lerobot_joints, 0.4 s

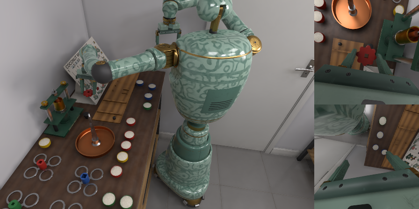R joints 132 -17 -85 87 -88 105 -109, 236 158 374, 0 -1 -100, 0 100 -1, 110. L joints 88 114 -94 108 121 -125 11, 159 632 176, -36 18 -92, 45 89 0, 58. Torso joints 378. Base. Camera -792 538 892, 71 -23 -67, -28 -96 4
{"right_j1.pos": 132.0, "right_j2.pos": -16.6, "right_j3.pos": -84.6, "right_j4.pos": 87.0, "right_j5.pos": -87.6, "right_j6.pos": 105.4, "right_j7.pos": -109.1, "right_grip.pos": 100, "left_j1.pos": 88.4, "left_j2.pos": 113.8, "left_j3.pos": -93.5, "left_j4.pos": 108.4, "left_j5.pos": 120.7, "left_j6.pos": -124.5, "left_j7.pos": 11.2, "left_grip.pos": 53, "t1.pos": 377.9, "forward.pos": 0.0, "left.pos": 0.0, "turn_left.pos": 0.0}

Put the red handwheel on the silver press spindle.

{"right_j1.pos": 131.5, "right_j2.pos": -16.6, "right_j3.pos": -84.9, "right_j4.pos": 87.2, "right_j5.pos": -87.8, "right_j6.pos": 105.0, "right_j7.pos": -108.9, "right_grip.pos": 100, "left_j1.pos": 91.2, "left_j2.pos": 110.8, "left_j3.pos": -84.2, "left_j4.pos": 90.3, "left_j5.pos": 125.8, "left_j6.pos": -138.4, "left_j7.pos": 2.2, "left_grip.pos": 44, "t1.pos": 381.1, "forward.pos": 0.0, "left.pos": 0.0, "turn_left.pos": 0.0}
